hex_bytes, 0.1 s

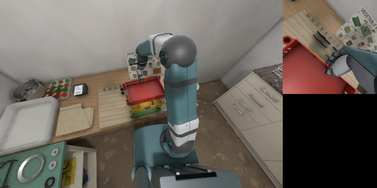R 1 588 498, 16 79 -59, -21 61 76, 12, tips 15 34 124, 23 60 125, 7 62 125. Base. Head -4 58. Camera 895, 0 84 54, 100 0 0

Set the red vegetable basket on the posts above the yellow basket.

7FD80A8167E88087F9FFF800800800800800800800800800800800800800800
